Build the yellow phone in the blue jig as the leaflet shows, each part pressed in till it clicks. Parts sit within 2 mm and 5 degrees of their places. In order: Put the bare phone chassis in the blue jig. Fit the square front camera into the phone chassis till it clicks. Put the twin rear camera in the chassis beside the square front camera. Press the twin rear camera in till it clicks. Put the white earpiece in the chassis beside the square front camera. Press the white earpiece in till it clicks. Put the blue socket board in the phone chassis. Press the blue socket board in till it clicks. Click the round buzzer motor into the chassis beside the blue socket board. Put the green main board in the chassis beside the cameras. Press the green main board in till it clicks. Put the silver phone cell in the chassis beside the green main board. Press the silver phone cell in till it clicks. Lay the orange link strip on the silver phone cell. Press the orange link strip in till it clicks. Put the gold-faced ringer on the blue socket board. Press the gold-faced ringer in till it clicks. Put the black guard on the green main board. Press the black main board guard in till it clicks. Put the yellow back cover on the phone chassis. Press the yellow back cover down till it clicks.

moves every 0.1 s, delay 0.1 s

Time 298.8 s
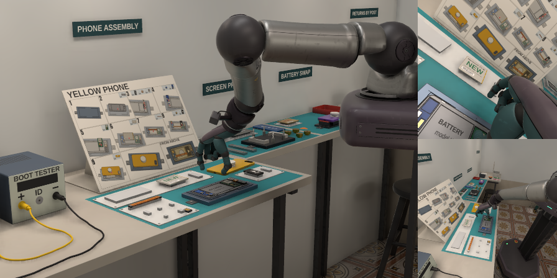C514 R502624648501600500426501568041t515508618i515585621m506544574r490540566l479538560e518528556

R440506517t500504497i500499501m500500499r500500499l500501499
R445509516501497501500t500500498i500499497m499500500l500501500
R453513514t499499500m500500501
R466516510t500498500m500500501e496515516
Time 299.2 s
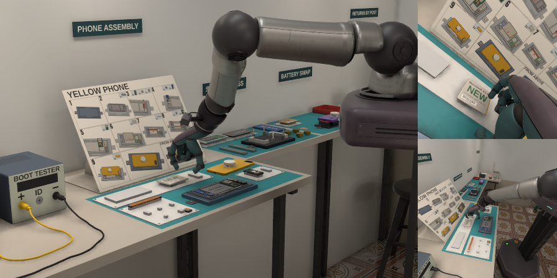C514 R483626653501600500424501566038t515511615i515583617m506544574r490540566l478539560e516527563

R477517507500499501500e497518511
R488513504e498513508
Re499507504
hold
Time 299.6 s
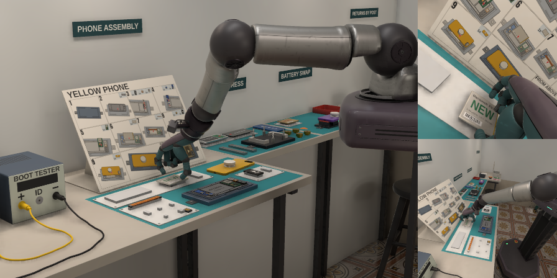C514 R476631656500600500424500565039t515510615i515584615m506544575r490540566l478539560e515531568

hold
hold
R501504500
R501509500
R501512500
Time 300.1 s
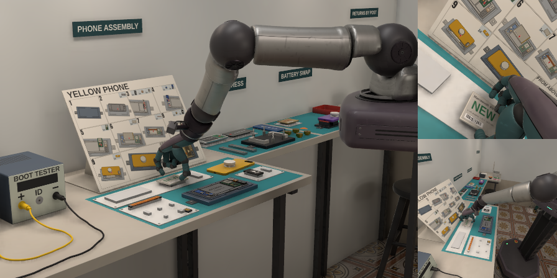C514 R475632656500600500424500565039t515510615i515584615m506544575r490540566l478539560e515532568

R501511501
R501507501
hold
hold
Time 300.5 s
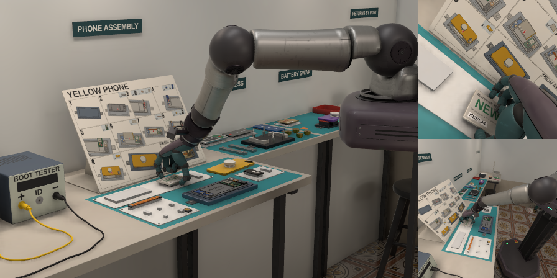C514 R475635656500600500424500565039t515509614i515584615m506544575r490540566l478539560e515535569

hold
Rt500506493i500495493
hold
Rt501505494i501495494
R501499500t500500502i500498502m500500499l501500499
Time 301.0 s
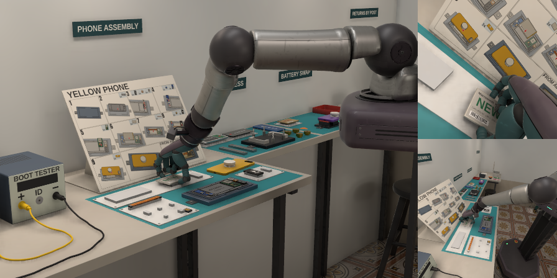C514 R475635656500600500424500565034t515514609i515581610m506544575r490540566l478539560e515535569

Rt499502504i500495503m500500497r500500498l501500498
Rt499504503i500494502r500500497l501500497
Rt500506499i501494498m500500497r500500497
Rm500500497r500500497l501500497
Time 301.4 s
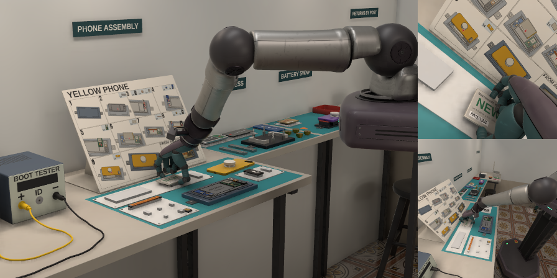C514 R475635656500600500424500565034t515513612i515580612m506544572r490540564l479539558e515535569

Ri501495498m500500497r500500497
Rm500500497l500500498
Rm500500497r500500497l500500498
hold
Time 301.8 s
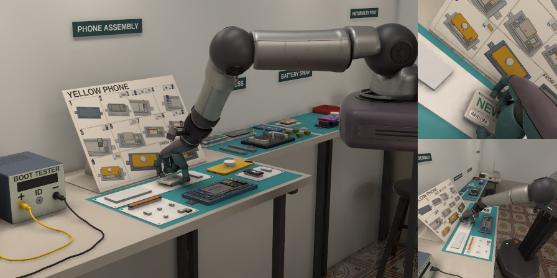C514 R475635656500600500424500565034t515513611i515580611m506544569r490540561l479540555e515535569

Rm500500497r500501497l500501498
hold
R501498501m500500497l500501498
R502494500
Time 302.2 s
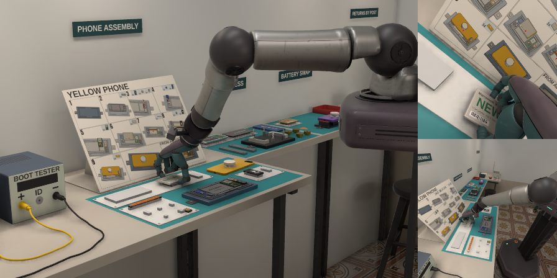C514 R475635656500600500424500565034t515513611i515580611m506544565r490541557l478541552e515535569

R505488498m500501498r500501499l500501499
R511481493
R521477486
R532477478500501500500r499502499
